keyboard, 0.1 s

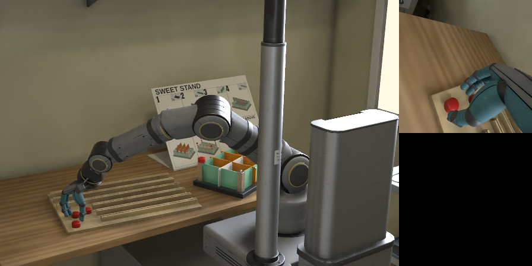R -342 701 1466, 0 100 0, -82 -1 57, 40, tips 12 13 104, 17 65 105, 3 65 105. Base. Camera 1597, 0 30 95, 100 0 0

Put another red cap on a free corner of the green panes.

> f7 x7 thumb 0 5 0 index 0 -5 0 middle 0 -5 1
